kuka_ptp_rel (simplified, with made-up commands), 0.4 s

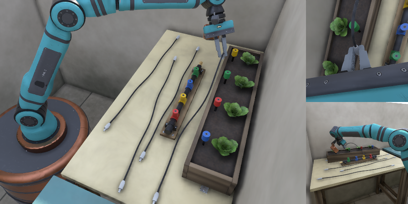R joints -22 27 67 -38 80 -74, 933 215 164, 35 -51 -79, -93 -27 -24, 12. Camera 843 -642 762, -15 66 -74, 97 23 0

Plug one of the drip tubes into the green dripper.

PTP_REL {A1 0.54, A2 1.08, A3 1.96, A4 -16.16, A5 2.26, A6 -7.01}
GRIP(0.5)
